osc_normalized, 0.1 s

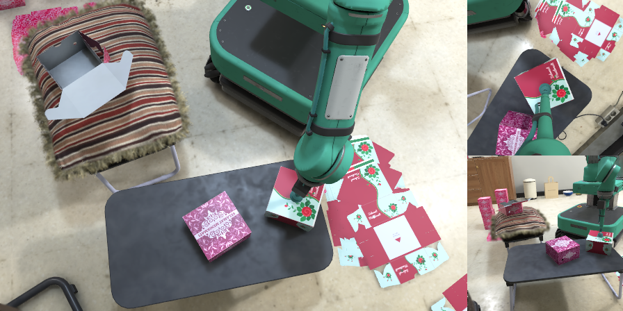R 531 257 315, 0 0 -100, 0 100 0, 0. Camera 822 261 1285, -28 -19 -94, -56 83 1

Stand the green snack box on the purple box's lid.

[0.002, 0.003, 0.029, 0.000, 0.000, 0.000, 1.00]
